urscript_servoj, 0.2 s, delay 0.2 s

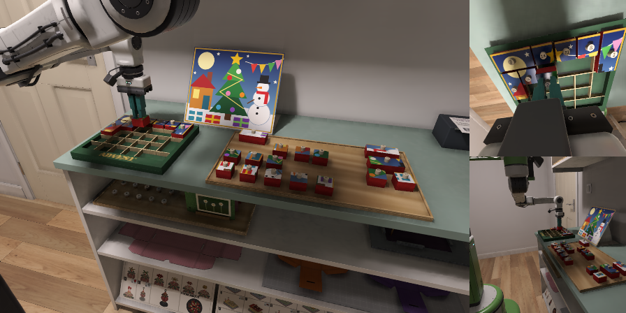R joints -92 71 93 94 -71 -89 -3, 682 305 88, 0 0 -100, 0 -100 0, 12. Torso joints 454. Base. Camera -86 -238 467, 82 23 -52, 27 -96 0
servoj([-1.6036, 1.2416, 1.6232, 1.6450, -1.2371, -1.5496, -0.0555])
rq_move(224)
set_torso([0.454])
set_base([0.000, 0.000, 0.0000])

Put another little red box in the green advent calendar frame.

servoj([-1.6064, 1.2090, 1.6468, 1.6229, -1.2028, -1.5212, -0.0414])
rq_move(255)
set_base([0.000, 0.000, -0.0004])
